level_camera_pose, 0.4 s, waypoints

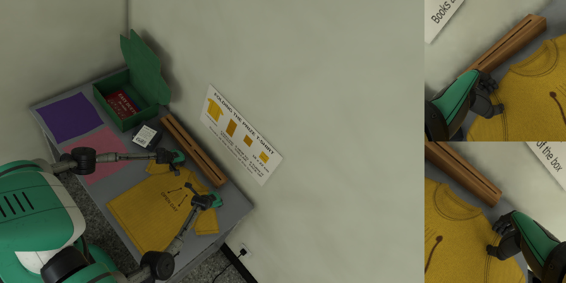R 282 1519 641, 1 100 0, 76 0 65, 38, tips 15 20 124, 21 73 125, 4 74 125, -12 74 122, -28 75 109. L 116 1519 828, -1 100 1, -75 0 -66, 38, tips 15 -20 124, 21 -73 125, 4 -74 125, -12 -74 121, -27 -77 109. Base. Camera 1534, 16 82 54, 98 -19 0
R570880410501600500576500565038t500500500i500500500m500500500r500500500l500500500 L529880457499600501425500434038t500500500i500500500m500500500r500500500l500500500 B500500500

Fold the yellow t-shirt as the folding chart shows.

R570881410500600499575500566038t500499500 L529881457499600500425500434038t500501500m500499500r500498500l500499500
